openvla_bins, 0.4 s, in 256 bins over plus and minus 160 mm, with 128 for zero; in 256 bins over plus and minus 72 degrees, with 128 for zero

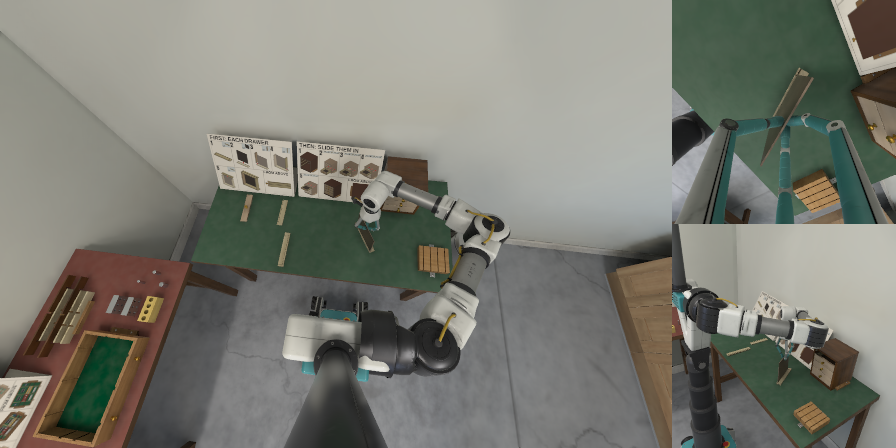R 140 17 1122, 2 39 92, 94 -33 12, 0, tips 0 -6 198, 5 4 198, -2 4 198. Base. Camera 1180, 0 -40 -92

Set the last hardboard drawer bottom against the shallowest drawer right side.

128 130 132 128 128 128 69 128 128 128 128 128 128 128 128 128 128 128 128
